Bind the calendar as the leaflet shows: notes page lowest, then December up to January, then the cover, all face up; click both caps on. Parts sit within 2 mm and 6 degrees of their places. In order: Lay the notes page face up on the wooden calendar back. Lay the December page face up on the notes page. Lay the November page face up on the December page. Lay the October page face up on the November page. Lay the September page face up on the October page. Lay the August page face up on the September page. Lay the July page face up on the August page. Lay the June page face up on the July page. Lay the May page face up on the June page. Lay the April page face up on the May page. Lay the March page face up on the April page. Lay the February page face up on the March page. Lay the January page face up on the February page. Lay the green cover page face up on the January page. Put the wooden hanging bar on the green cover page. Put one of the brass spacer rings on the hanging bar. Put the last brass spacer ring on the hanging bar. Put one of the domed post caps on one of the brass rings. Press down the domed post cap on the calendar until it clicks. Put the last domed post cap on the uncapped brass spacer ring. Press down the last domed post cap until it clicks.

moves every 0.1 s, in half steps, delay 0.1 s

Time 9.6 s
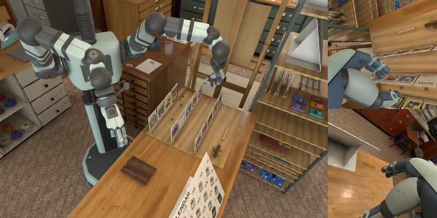C545 R466648363500600500545500411081t513489603i520589604m505590605r491534556e393582415 L559654446449585513417456465033t513483604i520438606m505438605r491466555e494589456

L514512504510468509500
L514512504510466509500
L513512505513466507500
L513512505513468507500
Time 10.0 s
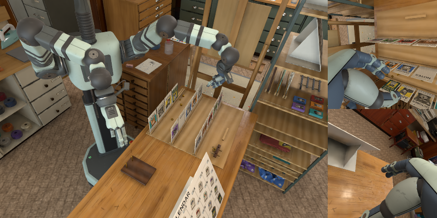C545 R466648363500600500545500411081t513489603i520589604m505590605r491534556e393582415 L563656446441581507432455442033t513483604i520438606m505438605r491466555e505592461

L511510505511468507500
L509508506509472506500
L505506505507480504500e534532511
L499502502503490503500
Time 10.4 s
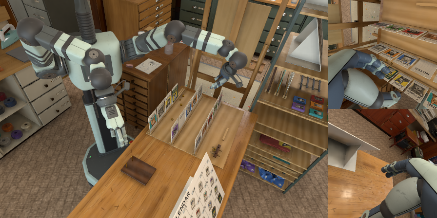C545 R466648363500600500545500411081t513489603i520589604m505590605r491534556e393582415 L566659447437577500448457426033t513483604i520438606m505438605r491466555e514598464

L498500501502496501500
hold
hold
hold
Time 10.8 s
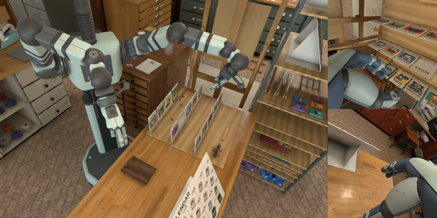C545 R466648363500600500545500411081t513489603i520589604m505590605r491534556e393582415 L566659447436577499451458424033t513483604i520438606m505438605r491466555e516601465

hold
L495498503
L493496504
hold
hold
